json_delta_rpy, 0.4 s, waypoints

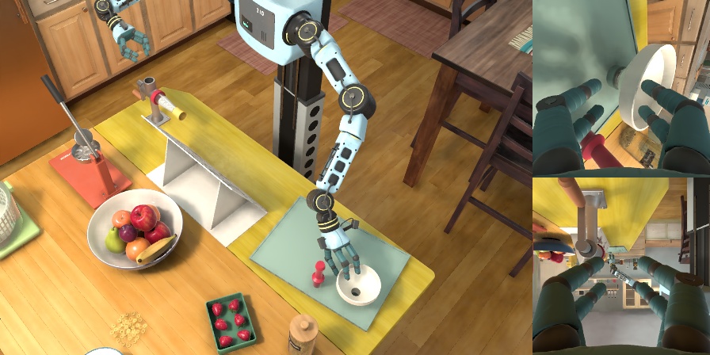R 411 -339 195, -12 88 -45, -99 -14 0, 38, tips 19 -27 131, 19 27 131, -19 27 131, -19 -28 131. L 387 776 76, 10 72 -69, 10 68 73, 45, tips 18 31 131, 19 -30 131, -19 -30 131, -19 30 131. Base. Camera 1016 1174 1360, -40 -49 -77, -78 62 1

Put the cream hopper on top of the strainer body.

{"right": {"position": {"x": -0.1, "y": -0.2, "z": -0.1}, "rotation": {"roll": 0.1, "pitch": 0.0, "yaw": 0.0}, "thumb": {"thumb_x": 0.0, "thumb_y": 0.1, "thumb_z": 0.0}, "index": {"index_x": 0.0, "index_y": 0.3, "index_z": 0.0}, "middle": {"middle_x": 0.0, "middle_y": 0.1, "middle_z": -0.1}, "ring": {"ring_x": 0.0, "ring_y": -0.1, "ring_z": 0.1}}, "left": {"position": {"x": 0.8, "y": 3.9, "z": -4.0}, "rotation": {"roll": 0.1, "pitch": 0.0, "yaw": -0.1}, "thumb": {"thumb_x": 0.0, "thumb_y": 0.4, "thumb_z": 0.0}, "index": {"index_x": 0.0, "index_y": 0.2, "index_z": -0.8}, "middle": {"middle_x": 0.0, "middle_y": 0.3, "middle_z": 0.0}, "ring": {"ring_x": 0.0, "ring_y": 0.7, "ring_z": 0.0}}}
